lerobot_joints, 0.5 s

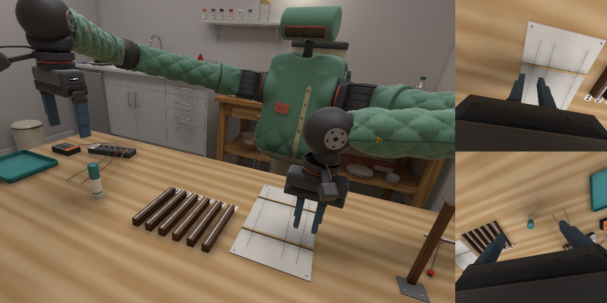R joints 105 44 -93 85 -80 98 -138, 874 -292 202, 0 0 -100, 0 -100 0, 110. L joints 101 52 -100 117 95 -86 -108, 687 214 49, 0 0 -100, 13 -99 0, 26. Torso joints 481. Camera 1138 262 382, -80 -45 -39, -51 86 7
{"right_j1.pos": 105.5, "right_j2.pos": 44.1, "right_j3.pos": -93.2, "right_j4.pos": 85.3, "right_j5.pos": -79.9, "right_j6.pos": 98.2, "right_j7.pos": -138.4, "right_grip.pos": 100, "left_j1.pos": 101.1, "left_j2.pos": 52.1, "left_j3.pos": -99.6, "left_j4.pos": 117.1, "left_j5.pos": 94.9, "left_j6.pos": -85.9, "left_j7.pos": -108.3, "left_grip.pos": 24, "t1.pos": 480.8}

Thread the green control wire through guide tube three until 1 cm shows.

{"right_j1.pos": 105.5, "right_j2.pos": 44.1, "right_j3.pos": -93.2, "right_j4.pos": 85.2, "right_j5.pos": -79.9, "right_j6.pos": 98.2, "right_j7.pos": -138.4, "right_grip.pos": 100, "left_j1.pos": 101.1, "left_j2.pos": 51.8, "left_j3.pos": -99.6, "left_j4.pos": 117.0, "left_j5.pos": 94.9, "left_j6.pos": -86.0, "left_j7.pos": -108.1, "left_grip.pos": 24, "t1.pos": 480.7}
